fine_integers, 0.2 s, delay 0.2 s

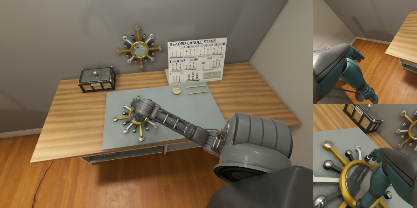R 460 -439 48, 2 -1 -100, 76 -65 2, 96, tips 15 -31 112, 21 124 113, 4 125 113, -13 125 110. L 548 119 392, 0 0 -100, -100 0 0, 96, tips 15 12 123, 21 -106 124, 4 -106 125, -13 -107 122. Base. Head -68 54. Camera 188 -68 765, 22 -55 -81, -93 -38 0
46030,-43944,4815,28392,13113,168,9600,1470,-3117,11156,2144,12396,11255,443,12466,11309,-1270,12496,10958,54773,11922,39216,22213,-22208,-1,9600,1503,1197,12309,2111,-10564,12424,398,-10618,12530,-1256,-10689,12155,0,0,0,-11842,9397

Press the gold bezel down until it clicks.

45946,-44045,5804,28383,13108,309,9600,1449,-3145,11133,2150,12392,11261,444,12469,11301,-1260,12536,10981,54775,11924,39216,22214,-22208,-2,9600,1502,1196,12309,2112,-10564,12424,398,-10618,12530,-1257,-10689,12154,-5,2,-3,-11839,9397
